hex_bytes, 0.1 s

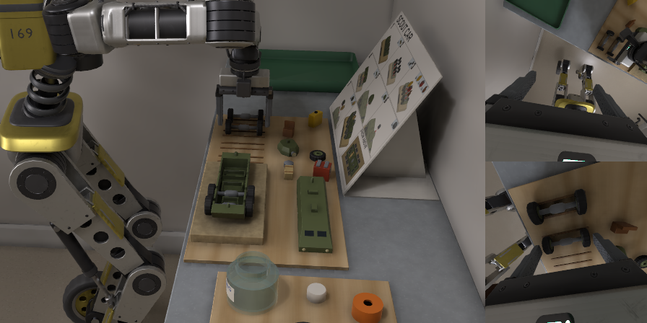R 12 617 1274, 0 100 0, 100 0 -6, 99. L -112 321 1489, 0 100 0, 16 0 -99, 110. Base. Camera 662, 1 50 87, 100 -1 0

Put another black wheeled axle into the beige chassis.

7FF80583580080080019A800800800800800800000800800800
